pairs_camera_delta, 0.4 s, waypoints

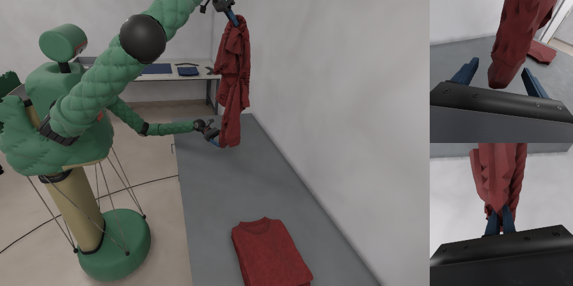R 91 -542 978, 59 57 58, -36 -45 81, 8. L 50 -7 1417, 75 55 -36, -62 43 -66, 88. Base. Camera 1814, 5 -81 -58

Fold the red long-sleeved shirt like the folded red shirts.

R: position x=+0 y=-1 z=-1 rotation rx=+0.1 ry=+0.2 rz=-0.1 grip=-3 | L: position x=+3 y=+1 z=-1 rotation rx=+0.1 ry=-0.1 rz=+0.0 grip=-29 | base forward=+0 left=+0 turn_left=+0.0
